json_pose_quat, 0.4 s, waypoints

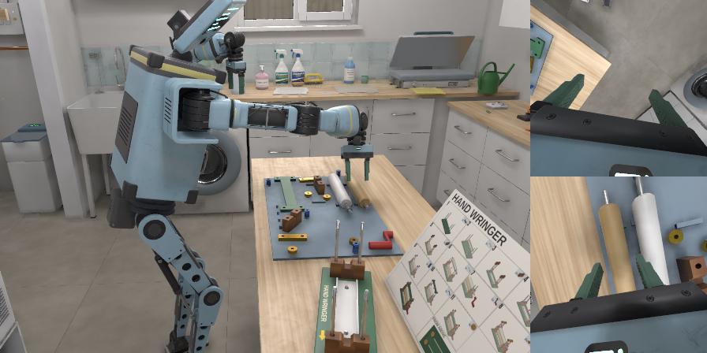R 612 -298 80, -17 -37 -91, -91 41 1, 56. L 388 304 335, 0 1 -100, 0 100 1, 110. Base. Camera -334 -1443 689, 41 83 -38, 89 -45 -1
{"right": {"position": [0.612, -0.298, 0.080], "rotation": [0.177, 0.534, -0.819, 0.111], "gripper": 0.056}, "left": {"position": [0.388, 0.304, 0.335], "rotation": [0.002, 0.000, -1.000, -0.003], "gripper": 0.110}, "base": [0.000, 0.000, 0.000]}

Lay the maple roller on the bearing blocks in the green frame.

{"right": {"position": [0.612, -0.300, 0.029], "rotation": [0.172, 0.535, -0.819, 0.115]}}
